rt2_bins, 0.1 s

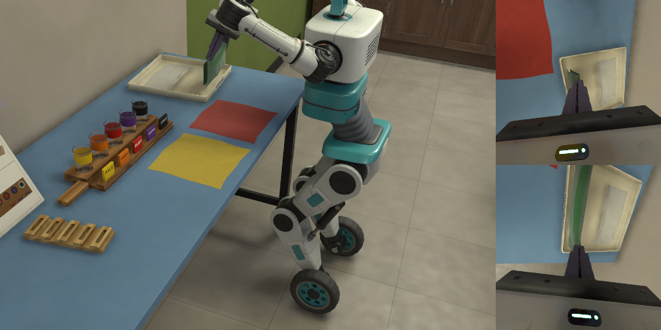R 542 -105 169, 38 5 -92, 91 14 38, 2. L 514 84 168, 38 6 -92, 91 14 38, 2. Base. Camera -395 1803 961, 33 -77 -55, -91 -42 4

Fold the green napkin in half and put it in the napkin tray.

0 140 130 128 129 117 128 255 140 129 127 130 119 128 255 128 128 128
